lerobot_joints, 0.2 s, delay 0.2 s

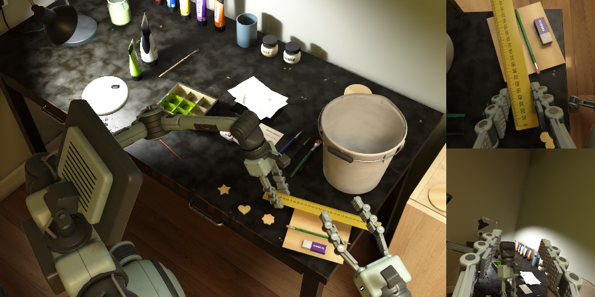R joints 55 43 12 76 -45 93 -37, 527 -340 394, 10 96 26, 99 -10 0, 60. L joints 75 16 -56 92 -108 93 10, 592 -70 80, 21 -39 -90, -84 -53 4, 33. Torso joints 208. Camera 56 -722 1274, 32 56 -76, 85 -52 -3
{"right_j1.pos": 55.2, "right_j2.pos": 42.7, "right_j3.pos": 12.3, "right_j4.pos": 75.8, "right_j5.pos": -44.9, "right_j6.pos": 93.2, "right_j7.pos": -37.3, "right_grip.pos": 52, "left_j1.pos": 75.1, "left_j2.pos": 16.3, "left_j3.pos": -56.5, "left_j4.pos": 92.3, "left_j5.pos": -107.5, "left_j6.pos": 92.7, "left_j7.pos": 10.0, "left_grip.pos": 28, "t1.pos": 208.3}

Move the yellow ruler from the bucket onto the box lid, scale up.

{"right_j1.pos": 55.2, "right_j2.pos": 42.7, "right_j3.pos": 12.3, "right_j4.pos": 75.9, "right_j5.pos": -44.9, "right_j6.pos": 93.2, "right_j7.pos": -37.3, "right_grip.pos": 52, "left_j1.pos": 77.2, "left_j2.pos": 12.2, "left_j3.pos": -60.7, "left_j4.pos": 88.5, "left_j5.pos": -110.9, "left_j6.pos": 96.1, "left_j7.pos": 16.3, "left_grip.pos": 19, "t1.pos": 208.3}
